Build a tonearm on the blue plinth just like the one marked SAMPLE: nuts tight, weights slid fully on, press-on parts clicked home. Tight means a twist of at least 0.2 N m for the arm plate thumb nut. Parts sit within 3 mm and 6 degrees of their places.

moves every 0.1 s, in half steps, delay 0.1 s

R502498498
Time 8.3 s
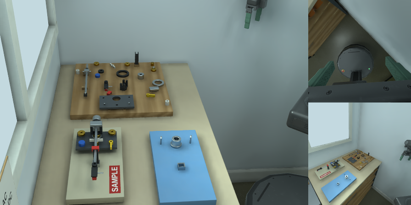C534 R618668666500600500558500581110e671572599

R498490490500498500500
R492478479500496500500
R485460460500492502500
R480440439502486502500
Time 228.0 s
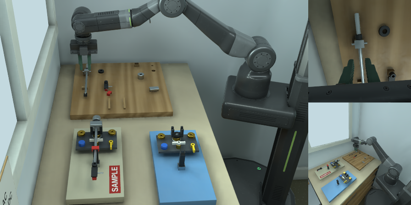C534 R433708619500600500599500511024e521624606

hold
R504498499
hold
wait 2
R504510503
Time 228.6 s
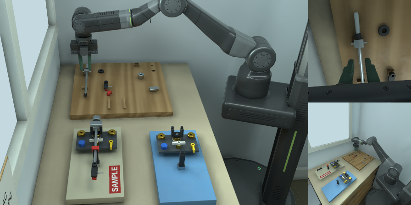C534 R433708618500600500599500511024e522624605

R505522503
R504532503
R502534500
R502530500
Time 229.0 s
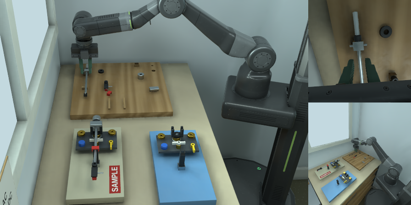C534 R433713619500600500599500511024e521625606

R504520501
R502508500
hold
hold
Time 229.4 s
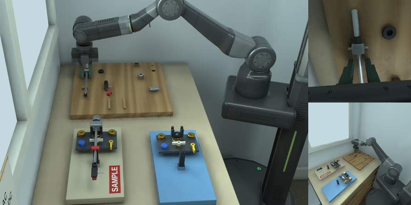C534 R433717619500600500599500511024e520627605

R504498501500500500477
hold
hold
hold
hold
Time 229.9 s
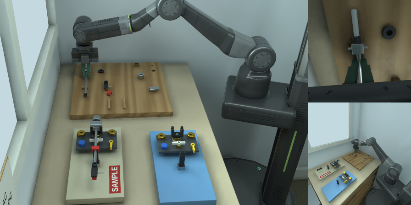C534 R433717619500600500599500511008e520627605

hold
R505478497
R511460488
R533458462
R554470436
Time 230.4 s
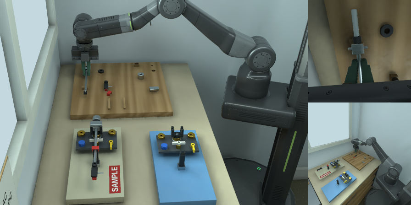C534 R434713617500600500599500511008e521624605

R569476416
R577480408
R580482402
R580482402
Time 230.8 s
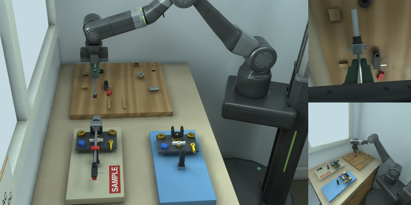C534 R447708600499600500599501511008e532610596

R580482402
R580482402
R580484402
R580484402
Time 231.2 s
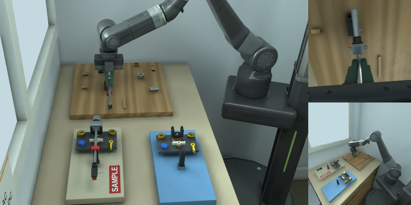C534 R464705578500600500599500511008e545599587

R580482402
R579482404
R579482404500502500500
R580482402
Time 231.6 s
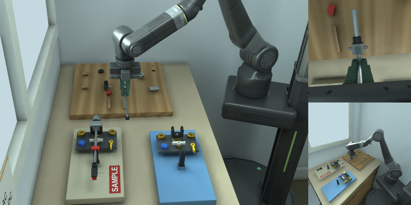C534 R481702557500600500599500511008e557593578

R580482402
R580482402
R579484404
R579484404
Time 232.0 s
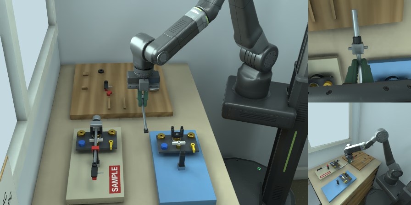C534 R498698535499600501600501510008e568589570

R580482402
R580482402
R575484407
R569486416
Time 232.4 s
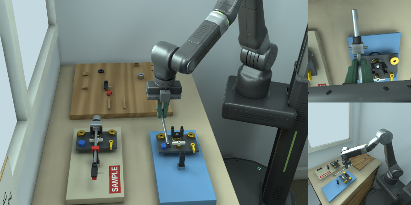C534 R515695513499600501600501510008e577588563

R552488437
R535492460498502500500
R516496481
hold
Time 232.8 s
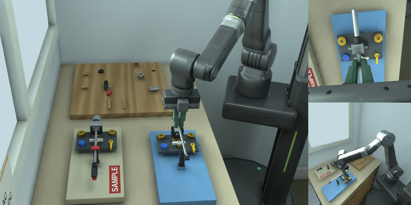C534 R527693499499600500600500509008e583589558

hold
hold
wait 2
R499498504
hold
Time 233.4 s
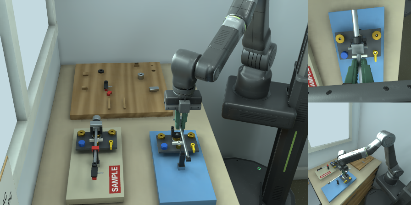C534 R527693498500600500600500509008e583589557

hold
hold
R502516502
R502532502
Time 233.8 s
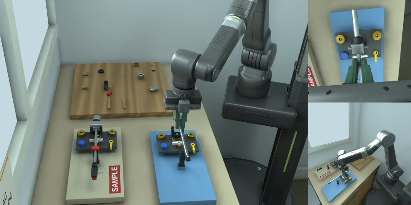C534 R527693498500600500600500509008e583589557

R502534502
R502524502
R502520502
R500522502
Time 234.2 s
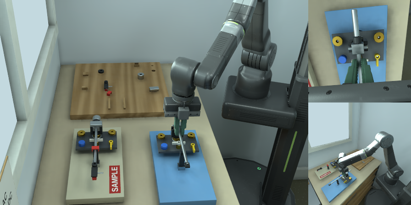C534 R527700498500600500600500509008e582591555

R500522502
R500520500
R502510500
R502502502
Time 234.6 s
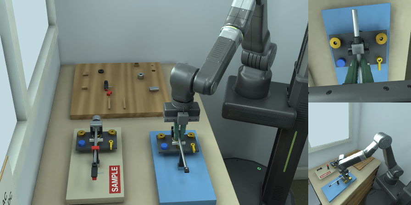C534 R527705498500600500600500509008e580593553

hold
hold
R502500502500500500511
hold
hold
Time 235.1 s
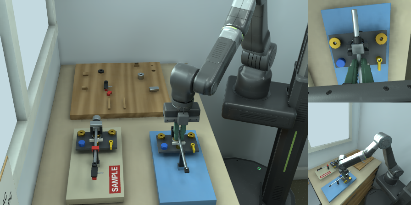C534 R527705498500600500600500509008e581592553

hold
R500496502
R500476502
R498456508500496500500
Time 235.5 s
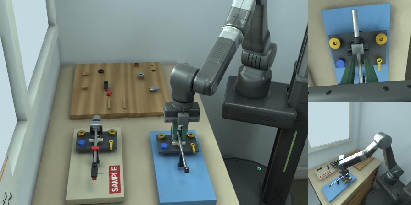C534 R527704498500600500600500509019e581592553

R495450532500486500500
R490458557500472500517
R483482588500458500500
R477506610500448500500
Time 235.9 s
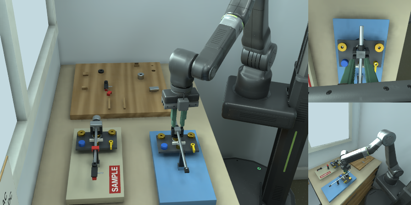C534 R526695507499600500597501524019e583587560

R475518619500442498500
R476520622500440498500
R476520624502440500500
R478520624502442500500
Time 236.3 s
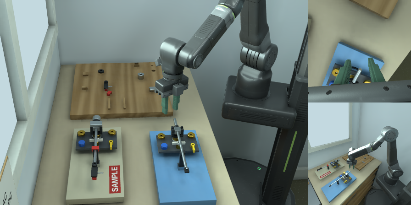C534 R520700536500600500574500567036e580582574

R476520622500442500500
R476520622500440500500
R476520624502440500500
R476520624502440500500
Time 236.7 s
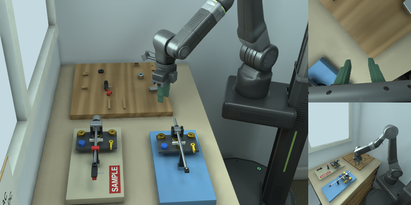C534 R514704563500600499538500592036e576580584

R476520622502440500500
R476520622502442500500
R478520614500446500500
R479520598500452502500
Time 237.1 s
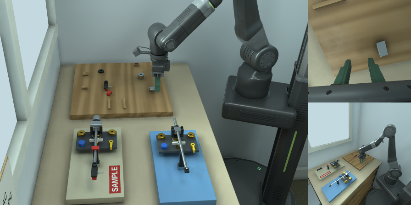C534 R510708586501600500501500600036e572581591

R486528565502468502500
R495532532502484500500
R500522510
R502506502502498500500
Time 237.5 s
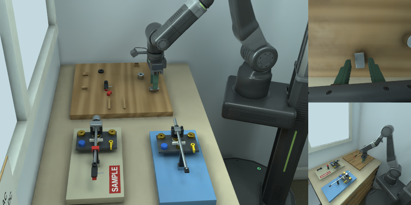C534 R507715598500600499480501598036e565583596

hold
hold
hold
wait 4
R502508500
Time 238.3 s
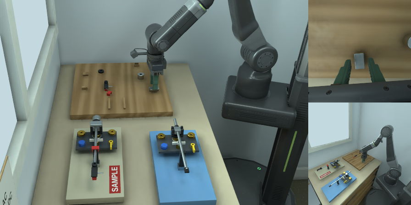C534 R507715598500600500480500598036e565583596

R502514500500502500500
R502516500
R502512500
R502506500
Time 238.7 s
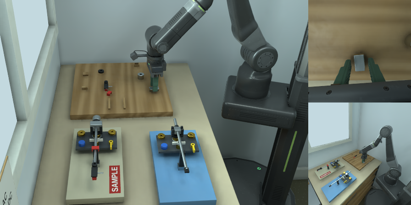C534 R507718597500600500481500598036e562585595

hold
hold
R502500500500500500464
hold
R502498500
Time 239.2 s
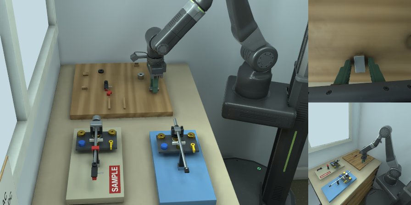C534 R508718597500600500481500598036e562585595

hold
hold
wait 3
R503480496
R505462487
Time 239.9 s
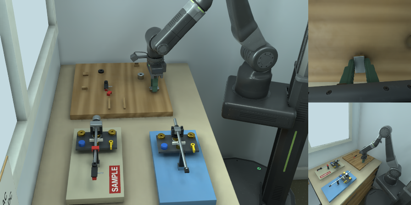C534 R508718597500600500481500598021e562585595

R511456457500502502500
R518462426
R523468401500504500500
R525472389
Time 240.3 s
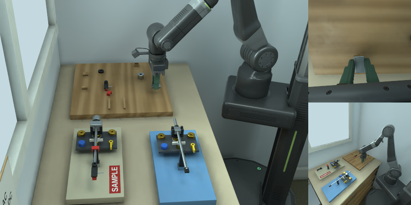C534 R509710588499600500482499598021e570581593

R528472385498504500500
R527472383498504500500
R527472383
R526472385498504500500
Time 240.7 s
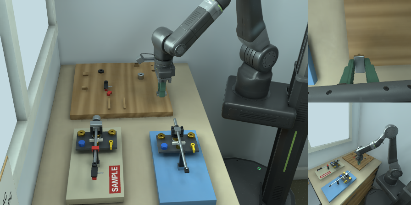C534 R515704563499600501485499599021e577580584

R526472385498504500500
R526474385498504500500
R527474383
R524472385498504500500
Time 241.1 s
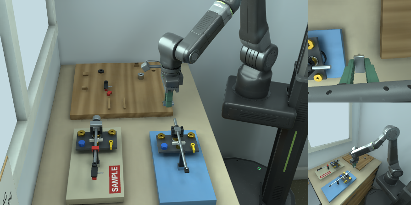C534 R520698538500600501487499599021e581581575

R523474390
R523476401500502500500
R518482426500502500500
R512488453498502500500
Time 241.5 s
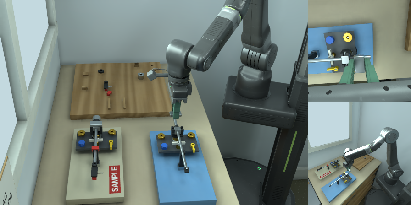C534 R525693514500600501489499599021e584584566

R504494480
hold
R502498500
hold
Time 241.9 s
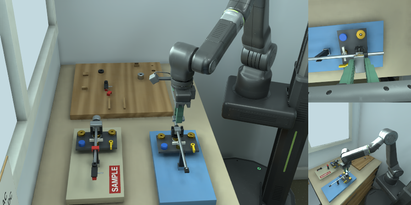C534 R526691507500600500490500600021e584586563

R502502502
R500516502
R500530502
R502530502
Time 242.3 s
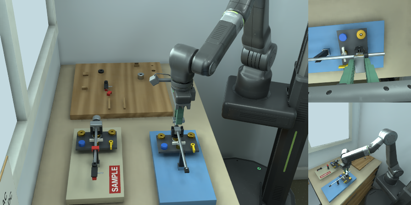C534 R526695507500600500490500600021e583587561

R502524502
R502516502
R500514500
R502512502
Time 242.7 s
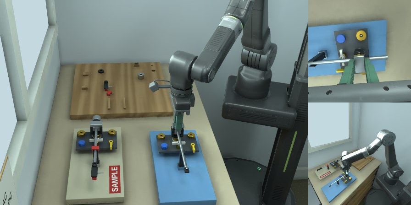C534 R527699507500600500490500600021e582588560

R502514502
R502514502
R502520502
hold
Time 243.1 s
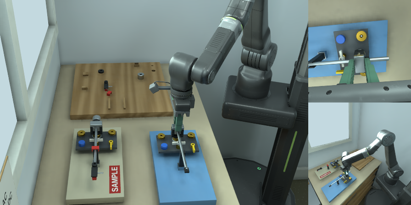C534 R527700507500600500490500600021e582588559

hold
R502512502
R502504502
R502498502
R502492502
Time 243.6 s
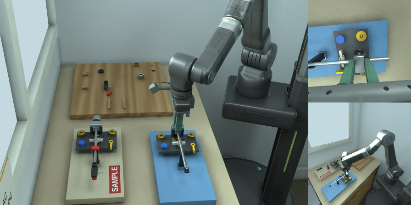C534 R526700507500600500490500600021e582588559

hold
R502494502
hold
hold
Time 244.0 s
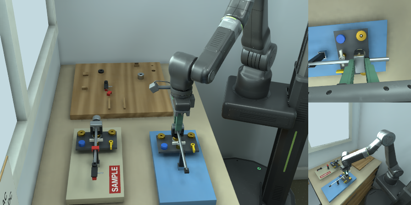C534 R527699507500600500490500600021e582588560

R502502502
R502506502
hold
hold
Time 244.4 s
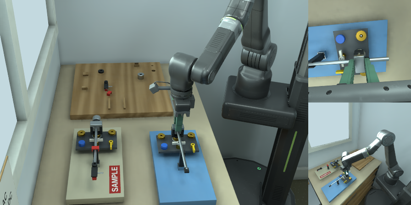C534 R527700507500600500490500600021e582588560

R500500502500500500511
hold
hold
hold
R502496500
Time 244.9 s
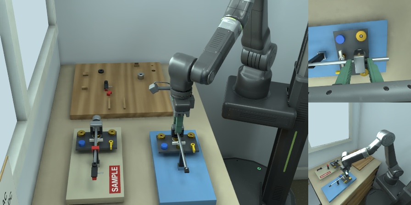C534 R526700507500600500490500600032e582588559

R502478502
R496460507500502500500
R480456526500504500500
R464466546500506500505
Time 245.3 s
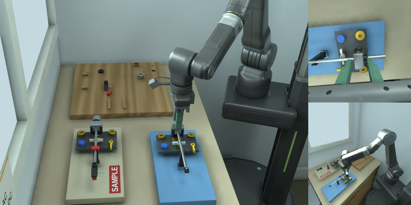C534 R526695508500600500491500600032e583587561

R445492568500510500500
R431516586500512500500
R423528594500512500500
R423530594500514500500
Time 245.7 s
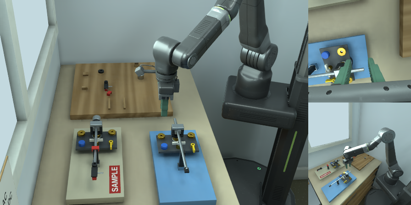C534 R513695524500600500499500600037e578585568

R425530595500514500500
R424532596500514500500
R424530596502514500500
R423530594502514502500
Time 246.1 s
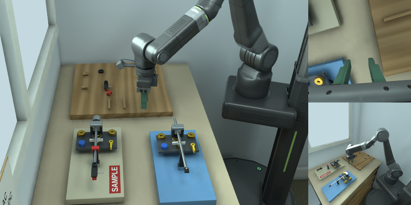C534 R496702544501600499509500600037e567588573

R423528594500512502500
R424530596500512500500
R425530595502514502500
R425528593502514502500
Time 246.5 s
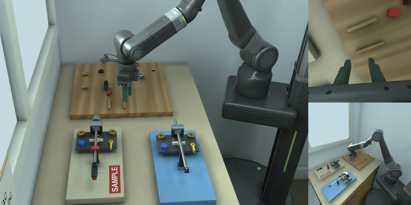C534 R479708565501600500519500598037e554594580

R428526589500512502500
R433526584500512500500
R450520563502510500500
R469510540502506502500
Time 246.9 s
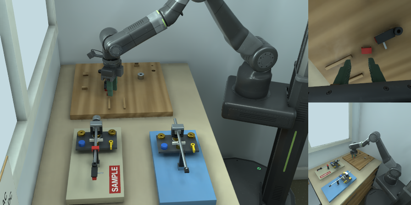C534 R463715584501600500528500596037e541603587

R488502520
hold
R502498500500500500500
hold
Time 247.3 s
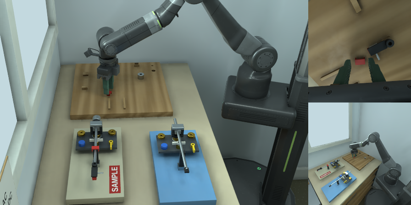C534 R461716587500600500530500595037e538605590

hold
R504508503
R505516503
R504518503
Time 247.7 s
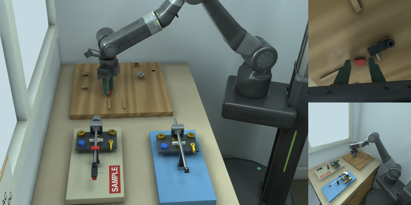C534 R461717587500600500530500595037e537605590

R504512501
R502506500
hold
hold
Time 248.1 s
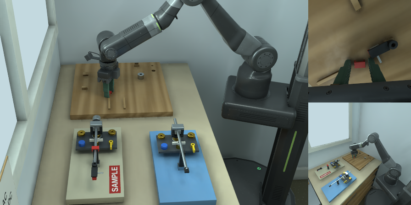C534 R461720587500600500530500595037e536607589

R504498503500500500463
hold
hold
R502498500
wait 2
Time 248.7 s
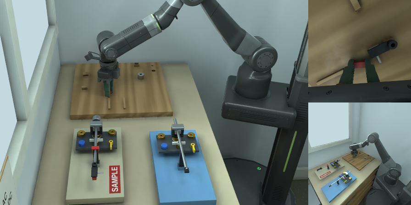C534 R461720587500600500530500595022e536607589

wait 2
R505478497500502502500
R511460488500504502500
R526458463500512500500
R544466436500520498500
